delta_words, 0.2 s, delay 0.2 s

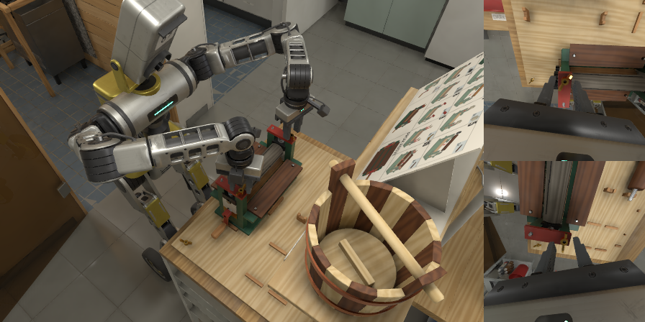R -18 804 545, 0 100 0, 97 0 -23, 34. L 135 807 745, 0 100 0, -75 0 -66, 34. Base. Camera 1932, -2 79 62, 100 2 0

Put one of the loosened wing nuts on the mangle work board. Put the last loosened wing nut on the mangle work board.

R down 12 cw 1 L down 10 tipaway 0 B500500500
